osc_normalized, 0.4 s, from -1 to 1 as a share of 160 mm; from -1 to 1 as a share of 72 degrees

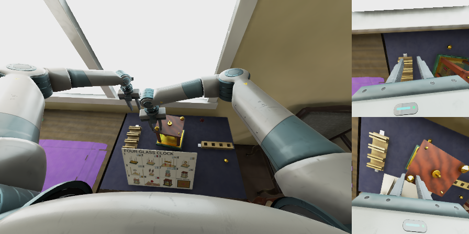R 488 148 1005, 0 0 -100, 18 -98 0, 37. L 657 332 977, 0 0 -100, 11 -99 0, 46. Base. Camera 130 8 1636, 58 4 -81, 7 -100 0

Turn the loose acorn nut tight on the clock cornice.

[0.002, 0.000, -0.002, 0.001, 0.002, 0.627, 0.42, 0.000, 0.000, 0.000, 0.000, 0.000, 0.000, 0.28, 0.000, 0.000, 0.000]
